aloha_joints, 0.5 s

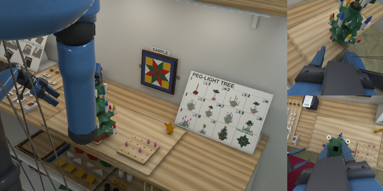R joints -30 -3 130 -10 -93 14, 457 -42 318, 55 12 -83, 21 -98 0, 42. L joints 15 -16 113 44 -84 -74, 407 141 198, 36 -62 -70, -86 -50 0, 62. Torso joints 845. Base. Camera -604 -678 989, 80 30 -52, 37 -93 4
[0.253, -0.283, 1.979, 0.769, -1.462, -1.288, 0.66, -0.525, -0.058, 2.263, -0.173, -1.630, 0.250, 0.45, 0.845, 0.000, 0.000, 0.000]

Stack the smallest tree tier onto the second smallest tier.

[0.253, -0.283, 1.979, 0.769, -1.462, -1.288, 0.66, -0.526, -0.099, 2.200, -0.173, -1.526, 0.269, 0.34, 0.845, 0.000, 0.000, 0.000]
